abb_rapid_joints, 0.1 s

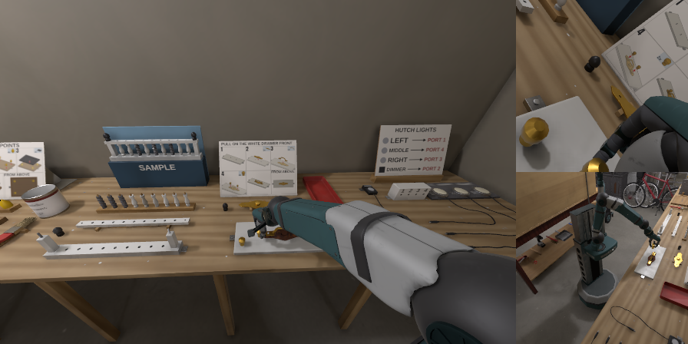R joints -32 3 121 19 -1, 462 272 920, 0 0 -100, 84 54 0, 10, tips 16 29 124, 15 65 125, 7 44 63. Torso joints 476. Base. Head 12 31. Camera 28 191 1451, 84 17 -52, 20 -98 0
MoveAbsJ [-32.3,3.3,120.8,18.9,-0.5], vmax, fine, tool0;
g_MoveTo 10.4;
Set_thumb [15.5,29.2,123.9];
Set_index [15.2,64.9,125.1];
Set_middle [6.7,44.3,63.3];
Set_torso [476.2];
Set_base [0.0,0.0,0.0];
Set_head [11.5,31.1];

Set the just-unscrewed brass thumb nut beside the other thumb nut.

MoveAbsJ [-35.4,3.4,123.2,16.2,-0.1], vmax, fine, tool0;
g_MoveTo 0.0;
Set_thumb [16.3,40.4,120.7];
Set_index [17.0,53.8,121.8];
Set_middle [6.7,45.2,62.2];
Set_base [0.1,0.0,0.0];
Set_head [11.5,31.2];
